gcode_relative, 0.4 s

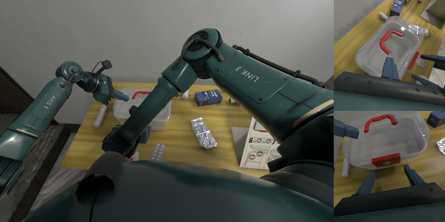R 430 -19 859, 65 -28 -71, -39 -92 0, 79. L 552 0 913, 1 -65 -76, -100 0 -1, 0. Base. Head -19 51. Camera 99 -25 1349, 59 -21 -78, -33 -94 0

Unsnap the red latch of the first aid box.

T1 G91 G1 X15.4 Y-7.2 Z-7.1
